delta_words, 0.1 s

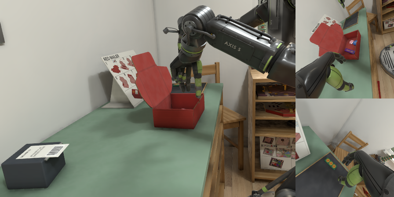R 195 159 1521, 1 100 0, 6 0 100, 43, tips 15 18 124, 23 76 125, 6 76 125, -10 40 66, -21 39 60. L 118 179 742, 1 100 0, 25 0 -97, 77, tips 14 -1 124, 24 -93 126, 7 -93 125, -10 -41 66, -21 -39 60. Base. Camera 1132, -2 25 97, 100 10 0

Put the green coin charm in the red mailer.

R left 7 down 33 away 29 cw 8 open 1t500500500l500500500 L right 0 close 1t501501500i500500500r500500499l500500500 B500500500
